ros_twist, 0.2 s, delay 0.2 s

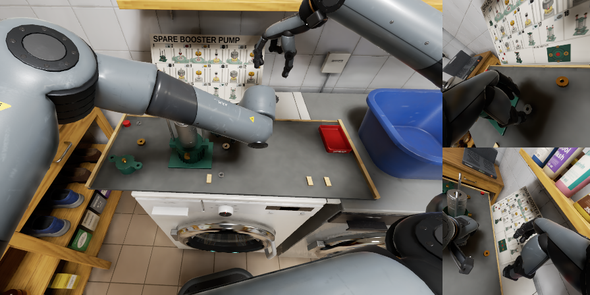R 583 -256 276, 0 -1 -100, 81 58 -1, 67, tips 16 5 124, 27 88 125, 6 89 125, -13 41 67. L 534 -120 76, 0 0 -100, -79 -62 0, 38, tips 17 -19 124, 26 -74 125, 6 -74 124, -13 -40 66. Base. Head -12 52. Camera 125 -16 546, 61 -13 -78, -21 -98 0

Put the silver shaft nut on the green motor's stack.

right_twist: {linear: {x: 0.000, y: 0.000, z: 0.000}, angular: {x: 0.00, y: 0.00, z: 0.00}}
right_gripper: {position: 0.068}
right_thumb: {thumb_x: 0.000, thumb_y: 0.000, thumb_z: 0.000}
right_index: {index_x: 0.000, index_y: 0.000, index_z: 0.000}
right_middle: {middle_x: 0.000, middle_y: 0.000, middle_z: 0.000}
right_ring: {ring_x: 0.000, ring_y: 0.000, ring_z: 0.000}
left_twist: {linear: {x: -0.001, y: -0.002, z: -0.006}, angular: {x: 0.00, y: 0.00, z: 0.00}}
left_gripper: {position: 0.038}
left_thumb: {thumb_x: 0.000, thumb_y: 0.000, thumb_z: 0.000}
left_index: {index_x: 0.000, index_y: 0.000, index_z: 0.000}
left_middle: {middle_x: 0.000, middle_y: 0.000, middle_z: 0.000}
left_ring: {ring_x: 0.000, ring_y: 0.000, ring_z: 0.000}
cmd_vel: {linear: {x: 0.000, y: 0.000}, angular: {z: 0.00}}
head: {pan: 0.00, tilt: 0.00}
